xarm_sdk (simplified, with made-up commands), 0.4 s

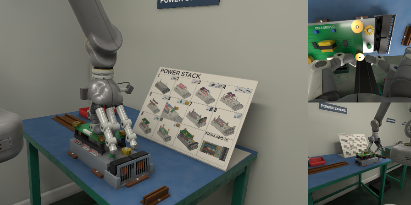R 392 -89 109, 0 0 -100, -36 -93 0, 29, tips 0 -27 158, 30 125 157, 0 25 160, -30 124 157. Base. Camera -129 -564 391, 84 49 -24, 52 -85 6
arm.set_servo_cartesian([392.1, -88.6, 109.1, -179.9, -0.3, -21.3])
arm.set_gripper_position(162)
arm.move_thumb(0.0, -27.2, 157.8)
arm.move_index(30.3, 124.6, 157.0)
arm.move_middle(0.0, 25.2, 159.7)
arm.move_ring(-30.3, 124.1, 157.3)
base.move(0.0, 0.0, 0.0)

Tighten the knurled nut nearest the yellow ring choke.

arm.set_servo_cartesian([396.8, -89.5, 132.5, -179.9, 0.2, -10.9])
arm.set_gripper_position(172)
arm.move_thumb(0.0, -28.2, 157.8)
arm.move_index(30.3, 124.8, 156.9)
arm.move_middle(0.0, 26.1, 159.7)
arm.move_ring(-30.3, 124.4, 157.4)
